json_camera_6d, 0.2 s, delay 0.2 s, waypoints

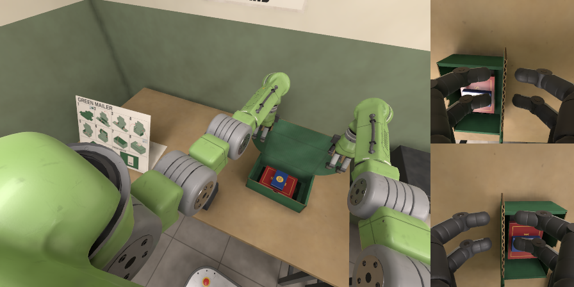R 464 80 748, -3 68 74, -47 64 -61, 27, tips 18 -21 131, 18 22 131, -18 21 130, -18 -21 130. L 204 -34 842, -2 68 74, 48 -64 60, 26, tips 18 21 131, 18 -21 131, -18 -21 131, -18 21 131. Base. Camera 816, 0 -64 -77
{"right": {"position": [0.464, 0.080, 0.748], "rotation": [0.882, 0.362, -0.300, -0.470, 0.642, -0.606], "gripper": 0.027, "thumb": [0.018, -0.021, 0.131], "index": [0.018, 0.022, 0.131], "middle": [-0.018, 0.021, 0.130], "ring": [-0.018, -0.021, 0.130]}, "left": {"position": [0.204, -0.034, 0.842], "rotation": [-0.875, -0.369, 0.313, 0.484, -0.636, 0.601], "gripper": 0.026, "thumb": [0.018, 0.021, 0.131], "index": [0.018, -0.021, 0.131], "middle": [-0.018, -0.021, 0.131], "ring": [-0.018, 0.021, 0.131]}, "base": [0.000, 0.000, 0.000]}

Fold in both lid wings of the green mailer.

{"right": {"position": [0.463, 0.079, 0.747], "rotation": [0.882, 0.363, -0.300, -0.470, 0.642, -0.606], "gripper": 0.024, "thumb": [0.018, -0.019, 0.131], "index": [0.018, 0.019, 0.131], "middle": [-0.018, 0.019, 0.130], "ring": [-0.018, -0.019, 0.130]}, "left": {"position": [0.203, -0.034, 0.841], "rotation": [-0.875, -0.369, 0.313, 0.484, -0.636, 0.601], "gripper": 0.023, "thumb": [0.018, 0.018, 0.131], "index": [0.018, -0.019, 0.131], "middle": [-0.018, -0.019, 0.131], "ring": [-0.018, 0.018, 0.131]}, "base": [0.000, 0.000, 0.000]}
